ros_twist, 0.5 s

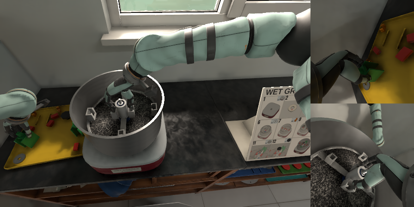R 448 76 223, 1 0 -100, 5 100 0, 39, tips 12 13 104, 18 64 104, 4 64 104. L 458 490 64, -25 4 -97, -18 -98 0, 28, tips 13 -18 104, 18 -59 105, 4 -59 105. Base. Camera 158 -5 559, 65 -7 -75, -8 -100 1

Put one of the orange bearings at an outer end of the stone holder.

right_twist: {linear: {x: 0.043, y: -0.068, z: 0.125}, angular: {x: -0.01, y: -0.05, z: 0.02}}
right_gripper: {position: 0.051}
right_thumb: {thumb_x: 0.001, thumb_y: 0.003, thumb_z: 0.000}
right_index: {index_x: 0.001, index_y: 0.001, index_z: 0.000}
right_middle: {middle_x: 0.000, middle_y: 0.000, middle_z: 0.001}
left_twist: {linear: {x: -0.016, y: -0.081, z: 0.013}, angular: {x: 0.00, y: 0.00, z: 0.00}}
left_gripper: {position: 0.012}
left_thumb: {thumb_x: 0.000, thumb_y: -0.005, thumb_z: -0.004}
left_index: {index_x: 0.000, index_y: 0.004, index_z: -0.002}
left_middle: {middle_x: 0.000, middle_y: 0.004, middle_z: -0.001}
cmd_vel: {linear: {x: 0.000, y: 0.000}, angular: {z: 0.000}}
